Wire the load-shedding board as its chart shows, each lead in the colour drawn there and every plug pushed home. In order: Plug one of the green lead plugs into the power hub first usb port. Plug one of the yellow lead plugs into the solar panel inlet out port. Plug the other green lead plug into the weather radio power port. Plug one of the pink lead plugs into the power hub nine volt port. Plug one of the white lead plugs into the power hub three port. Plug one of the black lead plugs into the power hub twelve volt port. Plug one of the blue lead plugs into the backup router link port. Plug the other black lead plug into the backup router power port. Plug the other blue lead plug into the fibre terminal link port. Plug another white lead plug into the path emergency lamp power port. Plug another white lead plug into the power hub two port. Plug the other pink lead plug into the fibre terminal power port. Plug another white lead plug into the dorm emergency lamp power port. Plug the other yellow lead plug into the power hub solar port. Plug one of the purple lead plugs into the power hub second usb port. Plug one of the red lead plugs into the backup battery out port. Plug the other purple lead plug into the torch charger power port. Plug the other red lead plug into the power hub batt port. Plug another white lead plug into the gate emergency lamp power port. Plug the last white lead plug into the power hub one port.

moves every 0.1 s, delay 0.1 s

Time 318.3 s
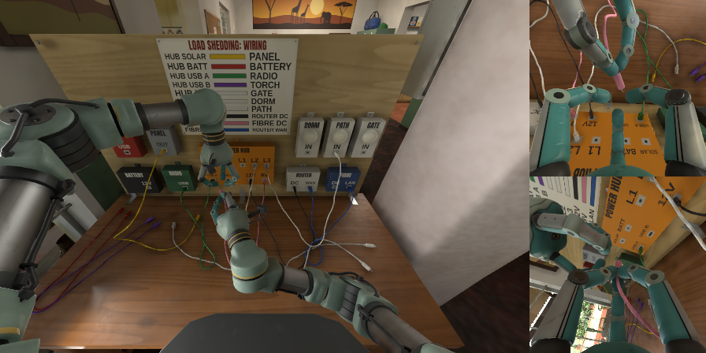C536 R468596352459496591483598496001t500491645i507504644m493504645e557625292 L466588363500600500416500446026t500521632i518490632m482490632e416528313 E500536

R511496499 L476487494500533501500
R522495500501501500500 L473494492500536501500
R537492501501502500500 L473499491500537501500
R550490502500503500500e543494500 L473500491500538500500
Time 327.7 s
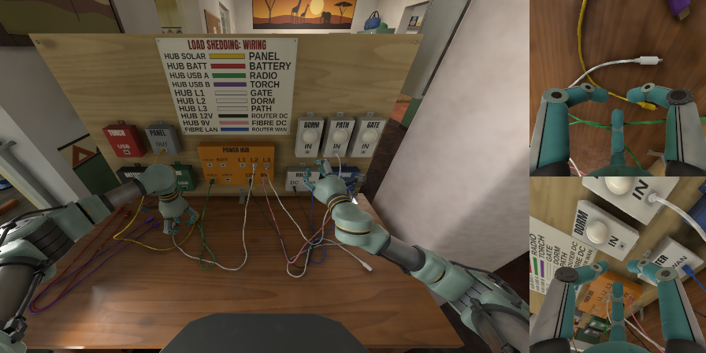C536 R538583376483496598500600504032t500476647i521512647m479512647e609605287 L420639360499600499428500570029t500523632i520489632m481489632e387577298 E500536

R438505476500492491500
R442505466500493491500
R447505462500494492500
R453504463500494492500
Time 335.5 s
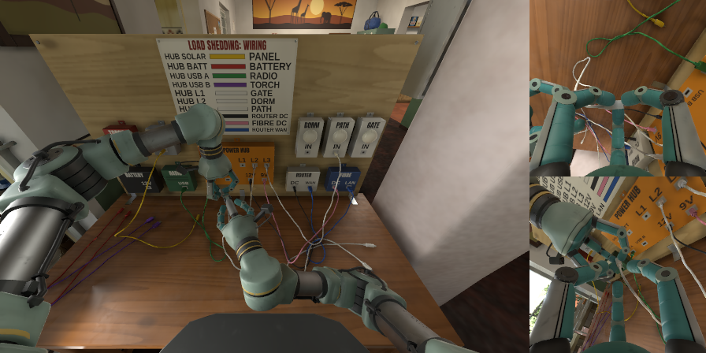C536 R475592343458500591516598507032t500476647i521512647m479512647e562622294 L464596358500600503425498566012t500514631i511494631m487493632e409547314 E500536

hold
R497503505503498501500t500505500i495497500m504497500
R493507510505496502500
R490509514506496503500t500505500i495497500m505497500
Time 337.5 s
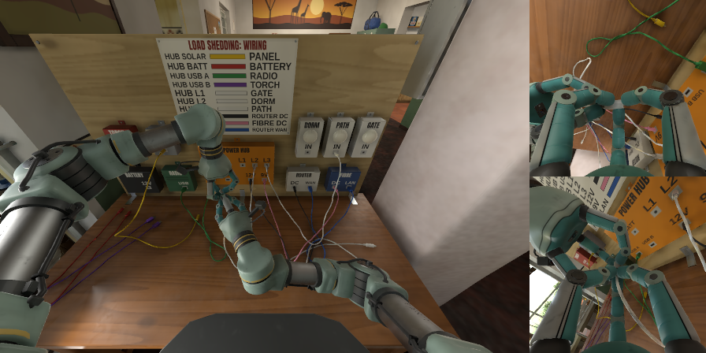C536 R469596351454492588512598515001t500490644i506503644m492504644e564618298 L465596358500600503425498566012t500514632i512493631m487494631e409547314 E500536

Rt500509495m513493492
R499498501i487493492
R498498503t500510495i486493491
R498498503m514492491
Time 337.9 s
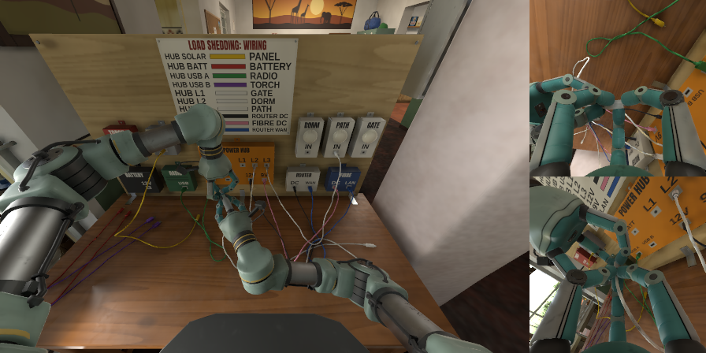C536 R469596351454492588512598515001t500490644i506503644m493504644e564618298 L464596358500600503425498566012t500514632i512493631m487494631e409547314 E500536

Rt500511494i485492490m515492490 Lt500496497i497499499m508504495
Li496500498
R501498501 Lt500495496i495501497m509504494
Lt500495497i495500498
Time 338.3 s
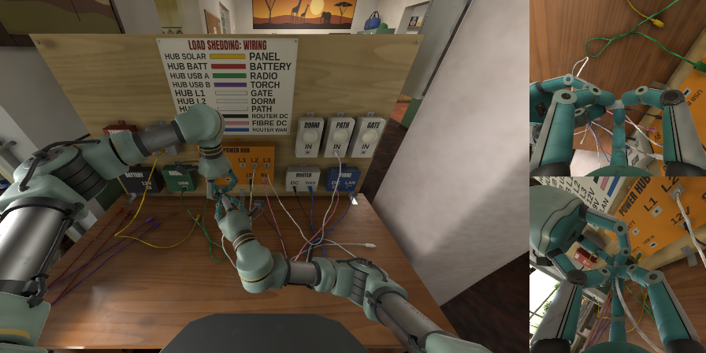C536 R469595352454492588512598515001t500490644i506503644m493504644e564618298 L464596358500600503425498566012t500515631i512494631m487495631e409547314 E500536

hold
hold
Lt500497498i498500499m505502497
Lt500500499i500500499m501500500
Lt500502500i501499500m499499500
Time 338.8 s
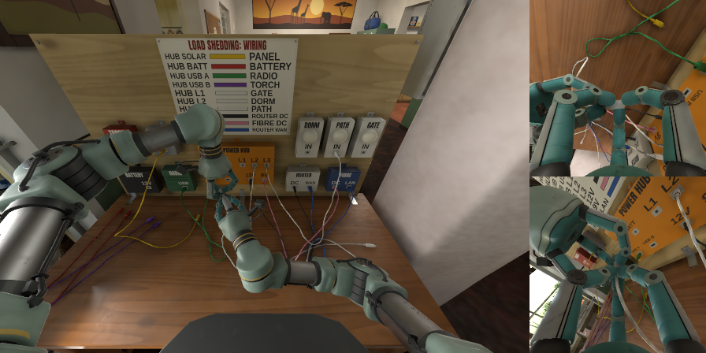C536 R469595352454492588512598515001t500490644i506503644m493504644e564618298 L464596358500600503425498566012t500515631i511494631m487495631e409547314 E500536

Lt500503500i503498500m498498500
Lt500503500i504497501m497498500
Li504498500
Lt500502500m498499500
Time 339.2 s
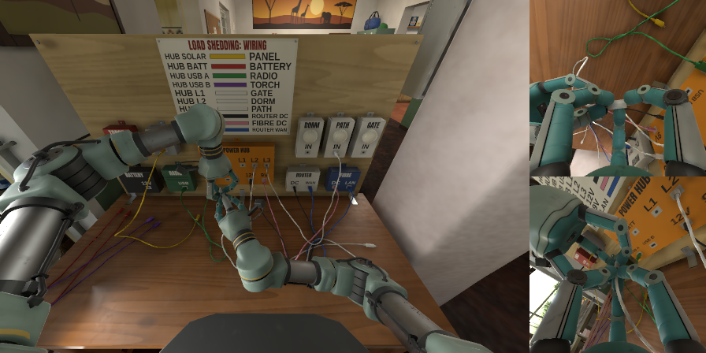C536 R469595352454492588512598515001t500490644i506503644m493504644e564618298 L465596358500600503425498566019t500519632i514493631m484493631e409547314 E500536

Li502499500
Li502498501m499498501
Lt500501501m499498501
Lm499498501
Li501499501m500498501
hold
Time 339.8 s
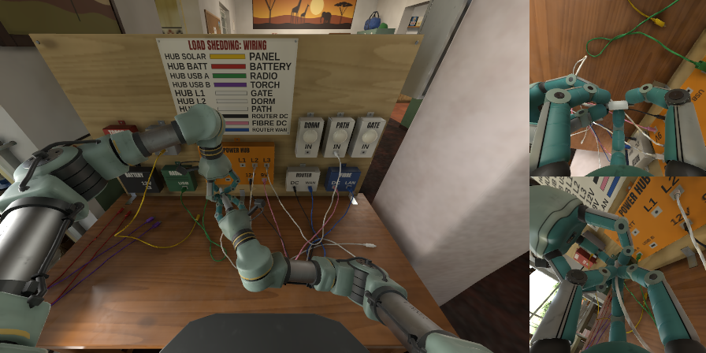C536 R469595352454492588512598515001t500490644i506503644m493504644e564618298 L465596358500600503425498566025t500521633i518490633m482490632e409548314 E500536

Lm500499500
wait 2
L498495503
L494489506
L492478508
L489470506
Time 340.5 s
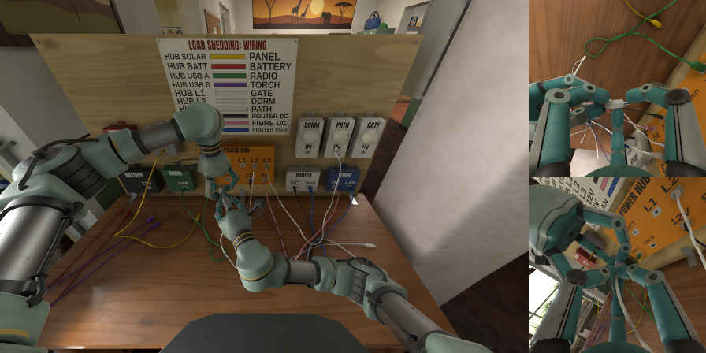C536 R469595352454492588512598515001t500490644i506503644m493504644e564618298 L463594359500600503425498566025t500521633i518490633m482490632e409547314 E500536

L479467501500504500500
R502498499 L466470496499509500500
R510497502500501500500 L453481491499514500500
R520495506500503500500 L447492488498517500500
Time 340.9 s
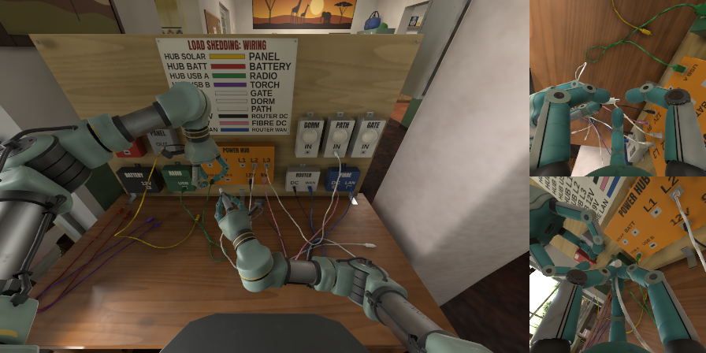C536 R469595353454492588512598515001t500490644i506503644m493504644e564617298 L453584360500600502431499572025t500521633i518490633m482490632e403541311 E500536

R535493511500506500500 L447500487498517500500
R547491515499508500500 L453502487498516501500
R556490518499509500500 L463502489499513501500
R561488520499510500500e541488499 L474501492499510501500
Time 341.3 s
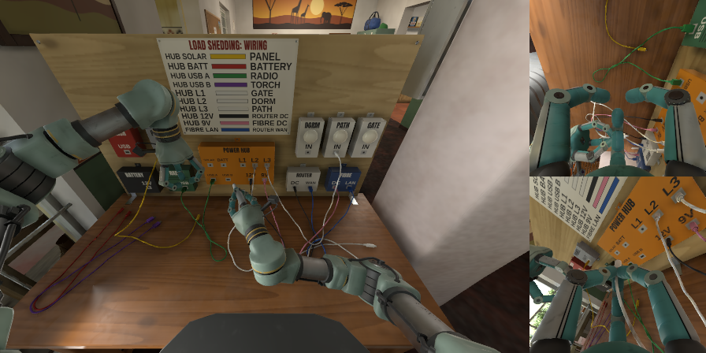C536 R484593358461493592513598513001t500490644i506503644m493504644e574616298 L436584356500600500446500584025t500521633i518490633m482490632e392543304 E500536

R563488520499510500500 L484500495
R563487521499510500500 L493499497500502500500
R562488520499510500500
R562488520500511500500
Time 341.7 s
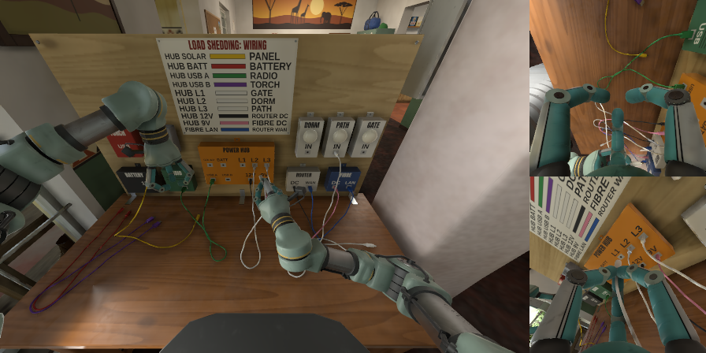C536 R505589365472495596515598510001t500490644i506503644m493504644e588611296 L431585355500600500450500587025t500521633i518490633m482490632e389544302 E500536

R562488520500511500500
R562488520499511500500
R561488521499510499500
R559489522499510499500
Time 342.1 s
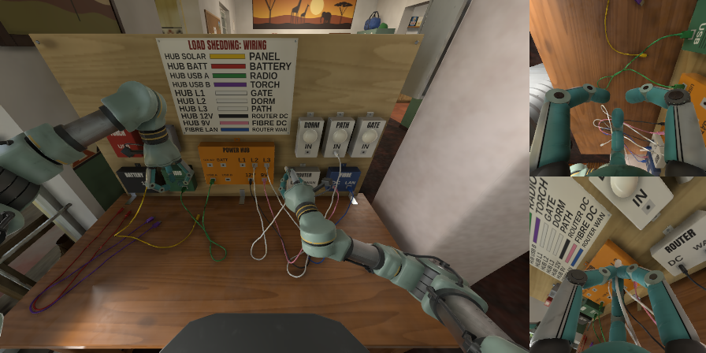C536 R526586373484495599516598507001t500490644i506503644m493504644e600606293 L431585355500600500450500586025t500521633i518490633m482490632e389544302 E500536

R551490526499509500500
R541492529499507500500
R526494529
R513496526500502500500
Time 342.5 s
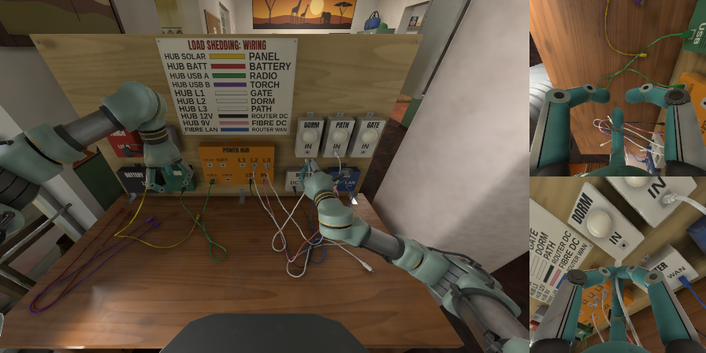C536 R542583383493496600517598505001t500490644i506503644m493504644e607600292 L431585355500600500450500586025t500521633i518490633m482490632e389544302 E500536

R504498517
hold
hold
hold
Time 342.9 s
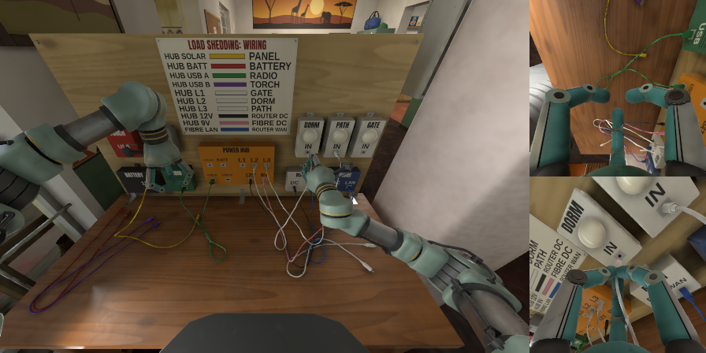C536 R543583387494496600517598505001t500490644i506503644m493504644e606599293 L431585355500600500450500586025t500521633i518490633m482490632e389544302 E500536

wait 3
R499499499
hold
R499498498
hold
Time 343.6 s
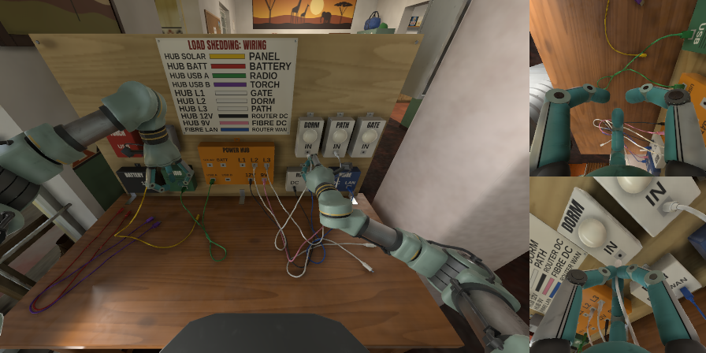C536 R542583387493497600517598505001t500490644i506503644m493504644e606599294 L431585355500600500450500586025t500521633i518490633m482490632e389544302 E500536

hold
hold
R502499504
R503499510500499500500
R503499512
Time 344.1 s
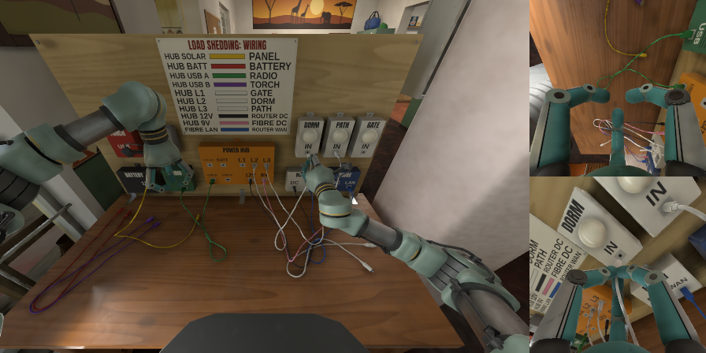C536 R543583389493496600517598505001t500490644i506503644m493504644e606599294 L431585355500600500450500586025t500521633i518490633m482490632e389544302 E500536

R502499510
R501498508
R500498506
hold
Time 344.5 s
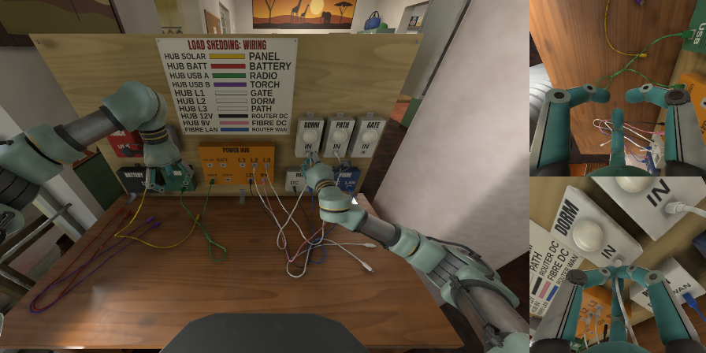C536 R543583392493497600517598505001t500490644i506503644m493504644e605598295 L431585355500600500450500586025t500521633i518490633m482490632e389544302 E500536

hold
hold
hold
R501500504
R501500506
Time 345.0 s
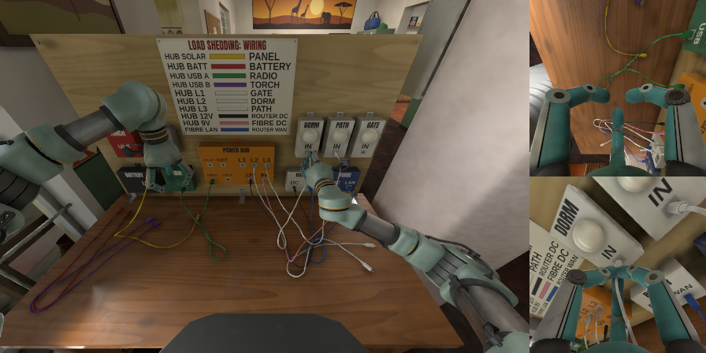C536 R543583393492497600517598505001t500490644i506503644m493504644e605598296 L431585355500600500450500586025t500521633i518490633m482490632e389544302 E500536

R501500508
R501499510
R501499511
R502499512
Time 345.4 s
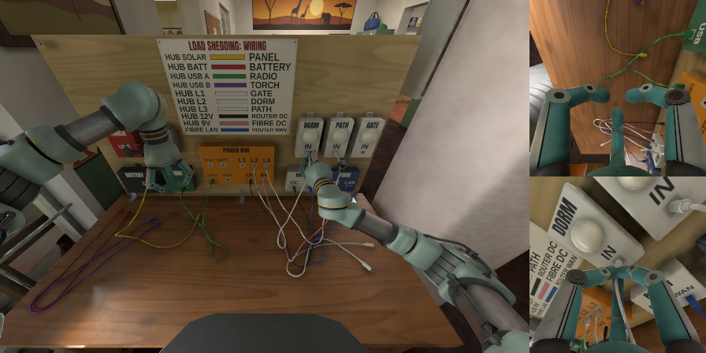C536 R543583394492496600517598505000t500491644i506503643m493504643e605597297 L431584355500600500450500586025t500521633i518490633m482490632e389545303 E500536

hold
hold
R501499503
R501499499
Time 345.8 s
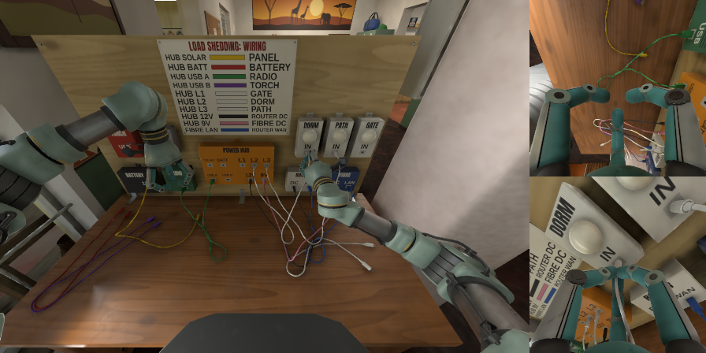C536 R543583396492496600517598505000t500491644i506503643m493504643e604597298 L431584356500600500450500586025t500521633i518490633m482490632e389545303 E500536

R501499497
R501499495
hold
hold
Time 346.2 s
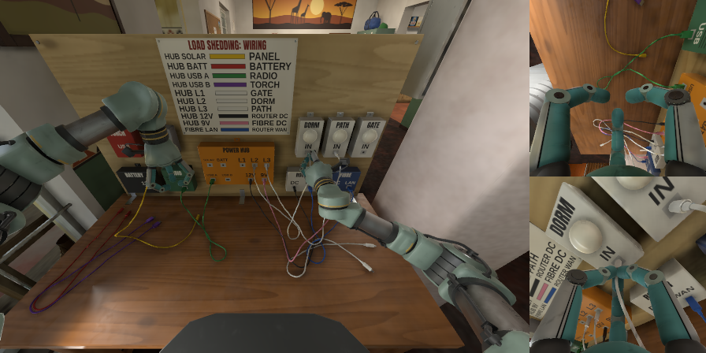C536 R543584394493497600517598505001t500490644i506503643m493504643e605597296 L431585355500600500450500586025t500521633i518490633m482490632e389545302 E500536

hold
R500498498t500510495m514492491 L499509498t500502500i502499500m498499500
R500498499t500505497i492496495m508495495 L498521499500501500500
R500498500t500494501i504503500m496502500 L496539499500502500500
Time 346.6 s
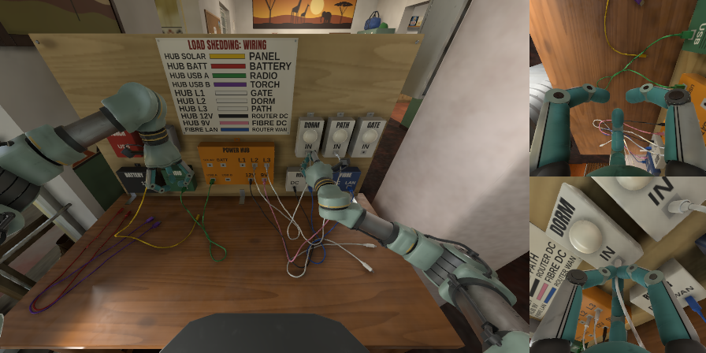C536 R543584394493497600517598505001t500490644i506503644m493504644e605597296 L431588355500600500450500587028t500522633i519489633m481489632e388547301 E500536

R500498498t500487503i513509503m487507503e498499502 L495551499500502500500e497543500
R500494491t500486503i515510503m486508503e503496500 L493560500500502500500
R500489481 L493565500500502500500
R499480470t500496500i506503501m495503501 L493567500501502500500
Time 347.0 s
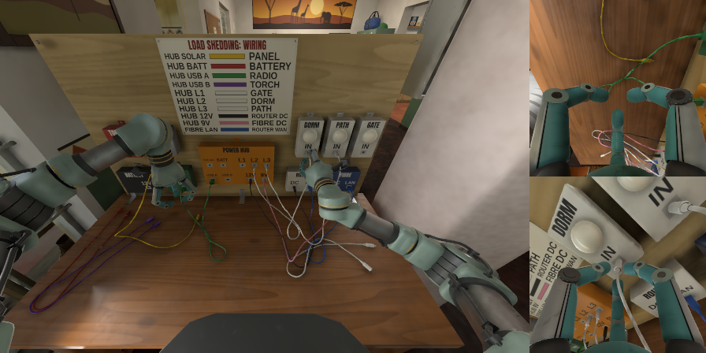C536 R543583393493497600517598505027t500478647i518510646m482510646e605597296 L429604355500600499452501588030t500523633i520489633m480489632e387557301 E500536

R495476461500499500500i501501500 L494567499501503500500
R483482457499496500500 L494563499
R469493457499494500500 L494558499500502500500
R458505461499492500500 L495547499
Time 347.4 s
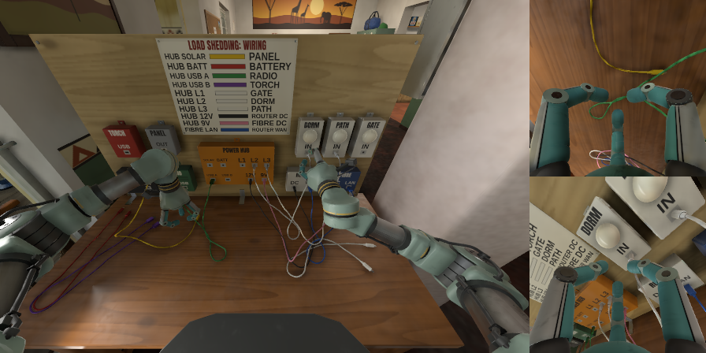C536 R540577380490497599517598504033t500476646i521512646m479512647e608596294 L427627355500600500454500589030t500523633i520489633m480489632e386574298 E500536

R452512464499491500500 L496536499501501500500
R450516467499491500500 L498520500501501500500
R450517467499491500500
R453516469499491500500
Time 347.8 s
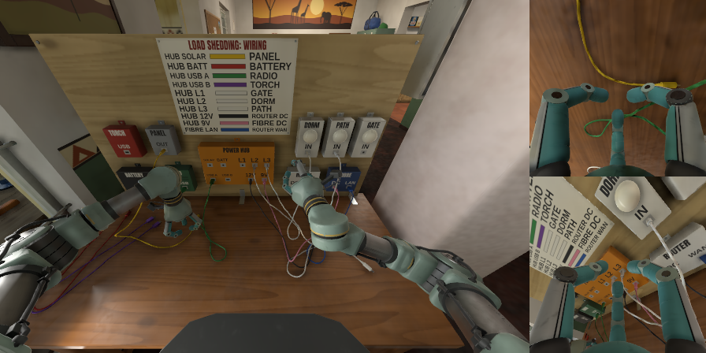C536 R523581368480499598517599505033t500476646i521512646m479512647e601603295 L426639356500600500456500590030t500523633i520489633m480489632e388582296 E500536

R458515472499492499500
R467512478500493499500
R476508483500495500500
R486504489
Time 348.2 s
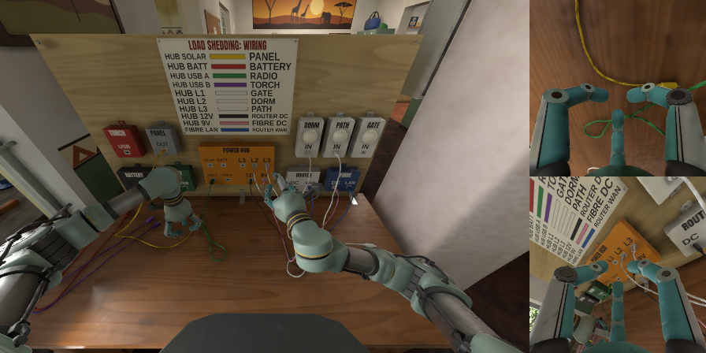C536 R509587359471500596517598505033t500476646i521512646m479512647e592610296 L426639356500600500456500590030t500523633i520489633m480489632e388583296 E500536

hold
hold
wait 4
R502499500
hold
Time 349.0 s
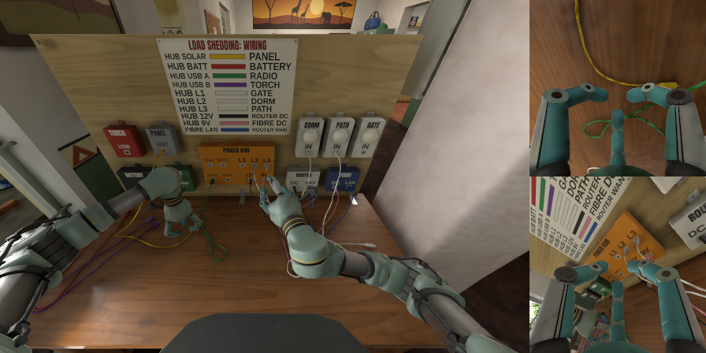C536 R506587357470500595516598506033t500476646i521512646m479512647e590611295 L426639356500600500456500590030t500523633i520489633m480489632e388583296 E500536

hold
hold
L502496503500495500500
L503492507500489500500
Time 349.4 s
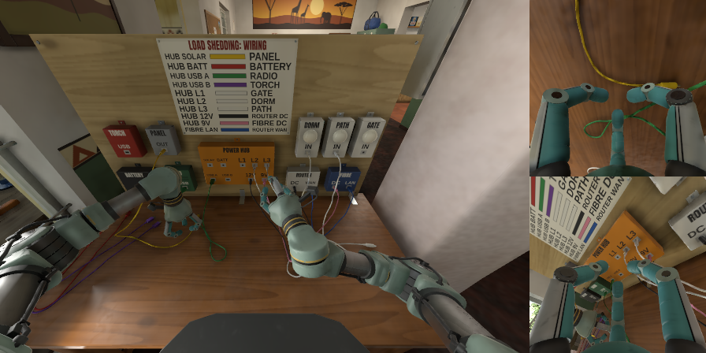C536 R506588358470500595516598506033t500476646i521512646m479512647e590611295 L426639356500600500455500589030t500523633i520489633m480489632e388583296 E500536

L504488514500481500500
L505484519500476501500
L506481523500471501500
L507479524500468500500
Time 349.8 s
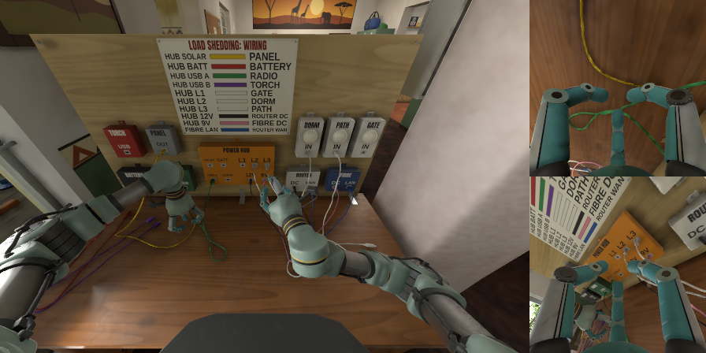C536 R506588358470500595516598505033t500476646i521512646m479512647e590611295 L427635362500600500433500574030t500523633i520489633m480489632e392579301 E500536

L507479525501466500500
L507479525501466500500
L507479526501466500500
L507480526500466500500
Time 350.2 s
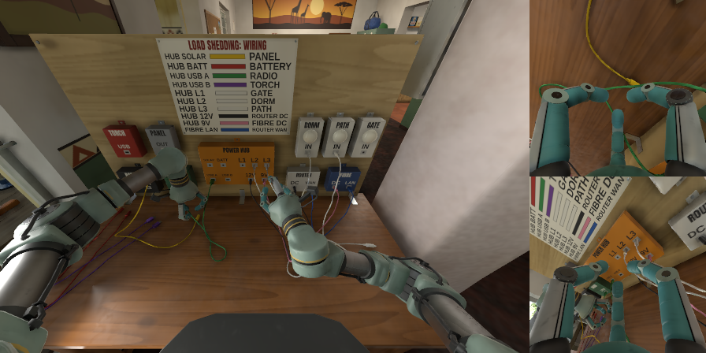C536 R506588358470500595516598506033t500476646i521512646m479512647e590611295 L429629370500600500411500546030t500523633i520489633m480489632e397574306 E500536

L506489525500467501500
L506501522500470501500
L504519515501479501500
L502532507501489500500
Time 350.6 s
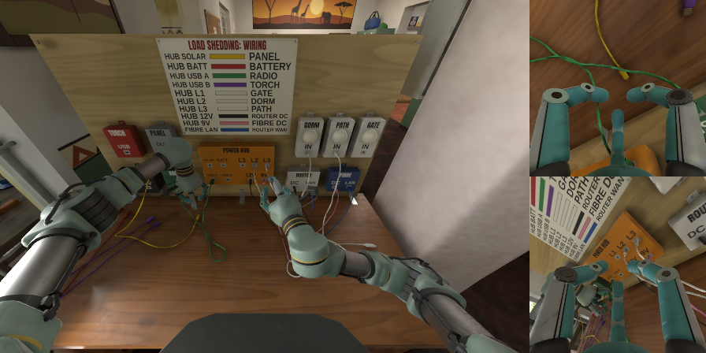C536 R506588358470500595516599505033t500476646i521512646m479512647e590611295 L431627379500600499401500510030t500523633i520489633m480489632e405570312 E500536

L500535501
R500498498 L500529499
L501517499
hold
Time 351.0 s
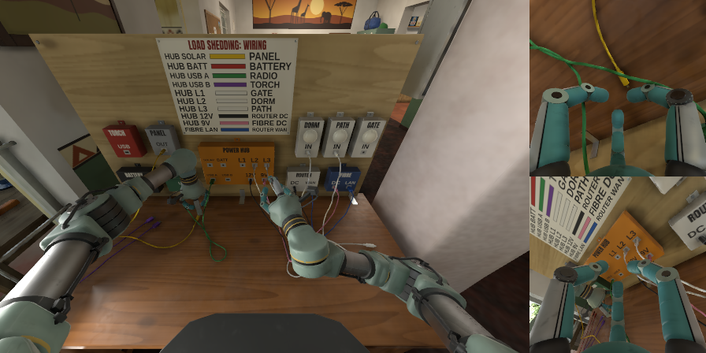C536 R506587357470500595516598505033t500476646i521512646m479512647e590611295 L431638380500600500400500504030t500523633i520489633m480489632e409575313 E500536

hold
hold
L500498498
hold
L498504498
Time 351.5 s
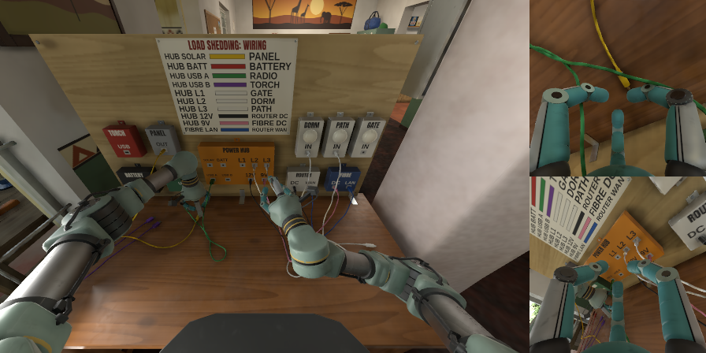C536 R506587357470500595516599506033t500476646i521512646m479512647e590611295 L431640380500600500400500504030t500523633i520489633m480489632e410577313 E500536

L496514498
L494523498
L494527498
L496525498
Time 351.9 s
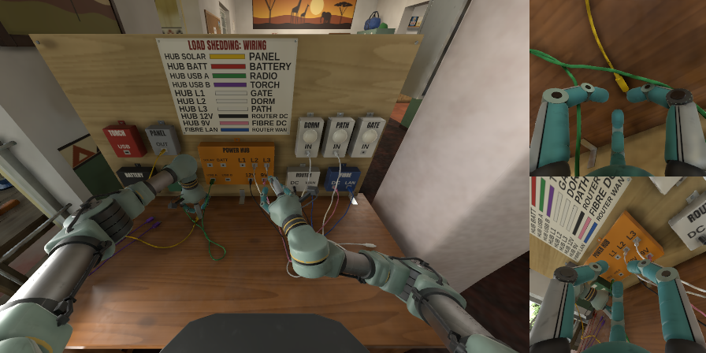C536 R506587357470500595516599506033t500476646i521512646m479512647e590611295 L430644380500600500400500504030t500523633i520489633m480489632e410579312 E500536

L498520498
L500513498
hold
hold
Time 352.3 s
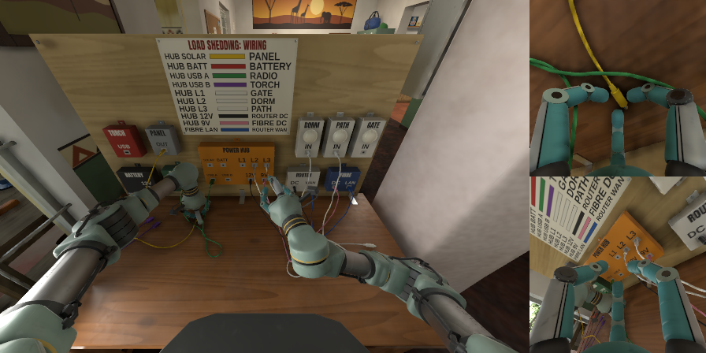C536 R506587357470500595516598505033t500476646i521512646m479512647e590611295 L429652380500600500400500504030t500523633i520489633m480489632e412583312 E500536

hold
Lt500495500i496502500m504502500
hold
Lt500495500
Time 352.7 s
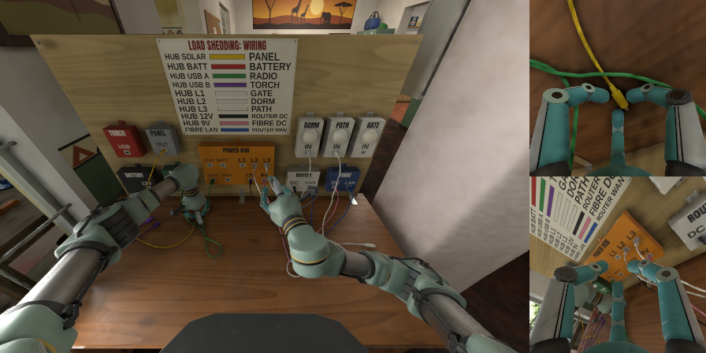C536 R506587358470500595516599506033t500476646i521512646m479512647e590611295 L429652380500600500400500505024t500519632i517490632m483490632e412583312 E500536

Lt500497501i496502501m504502501
Lt500497501i496502501
Lt500497501m504502501
Lt500501500i500499500m504502500
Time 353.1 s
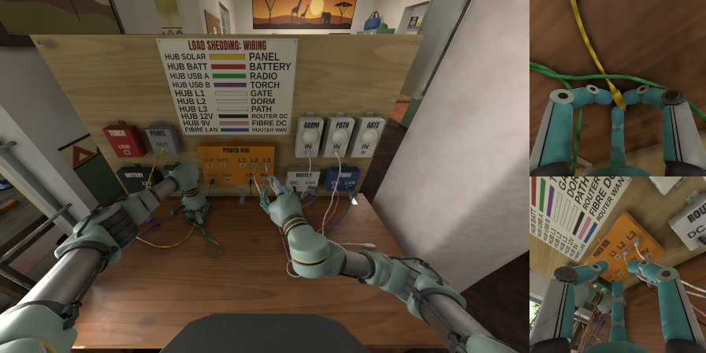C536 R506587358470500595516599506033t500476646i521512646m479512647e590611296 L429652380500600500400500504016t500516633i514492633m486492633e412583312 E500536

Lt500500499i499501499m501501499
Lt500497498i495503497m504503497
Lt500494497i492505495m507504495
Lt500493497i491505495m508505495
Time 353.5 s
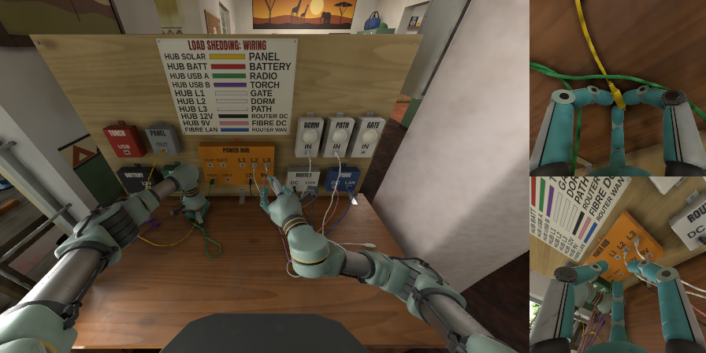C536 R506587358470500595516599505033t500476646i521512646m479512647e590611295 L429652380500600500400500504014t500516632i512493631m488493632e412583312 E500536

L500500498
L500500498500501500500
Lt500494497m506505496
hold
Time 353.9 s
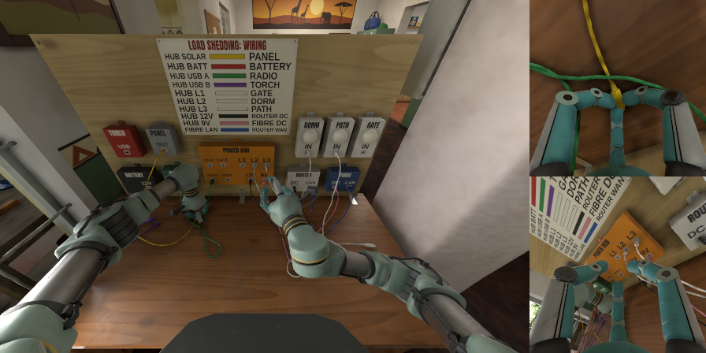C536 R506587358470500595516598506033t500476646i521512646m479512647e590611295 L428652380500600500400500505009t500515631i508493630m490493631e412583312 E500536

hold
L501494498
L501489498501499500500
L500484498505499500500
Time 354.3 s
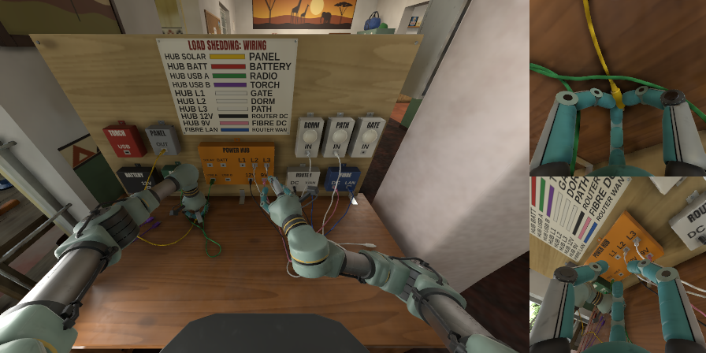C536 R506587358470500595516599505033t500476646i521512646m479512647e590611295 L429651380500600500400500505009t500515632i508493630m491493631e412583312 E500536

L500480498511500500500t500495498i498503498m503504498
L500477497519500500500
L500475495526500500500i497504498
L500471494530500500500t500494497m504504497
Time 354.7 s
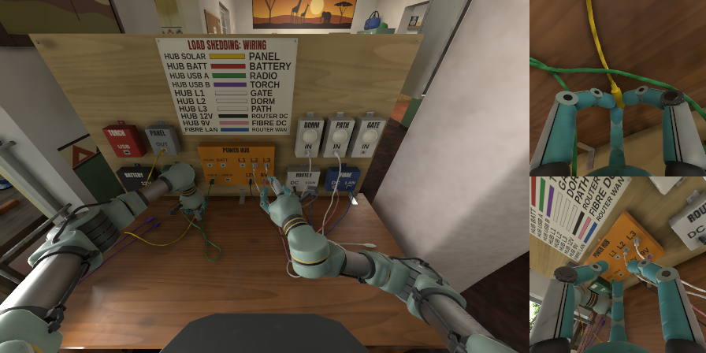C536 R506587357469500595516599506033t500476646i521512646m479512647e590611295 L428644380499598519400498504009t500515632i508493630m491492631e399582305 E500536

L501468492529501500500t500493497i496504497m505505496
L502462489522501499500t500494497m504505497
L503459485513501499500i497504497
L502462485i497504498
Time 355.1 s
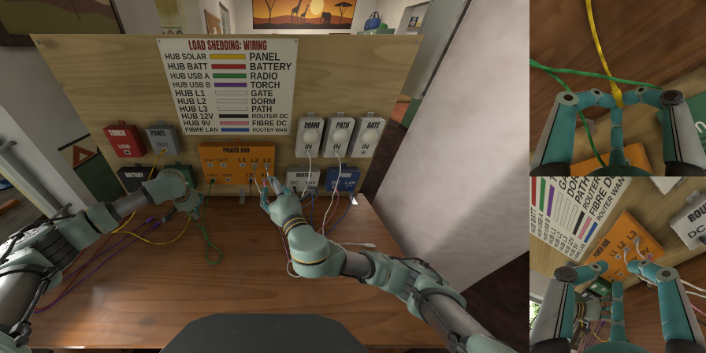C536 R506587358469500595516598506033t500476646i521512646m479512647e590611295 L429634379499590545400497504009t500515633i508493631m491492631e388582297 E500536

L502470488
L501481492
hold
hold
